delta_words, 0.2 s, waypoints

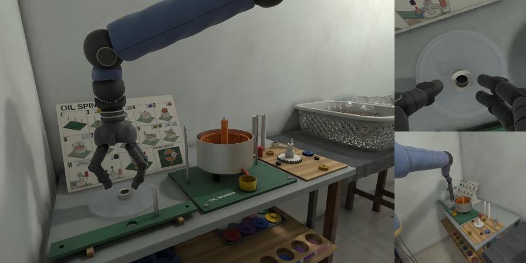R -227 292 592, 0 100 0, 99 0 12, 54, tips 0 -39 176, 15 37 178, -15 38 178. Base. Camera 353, -1 25 97, 100 4 0

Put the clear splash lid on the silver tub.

R down 2 away 1 tipaway 0 close 1t500500500i500499500m500499500 B500500500
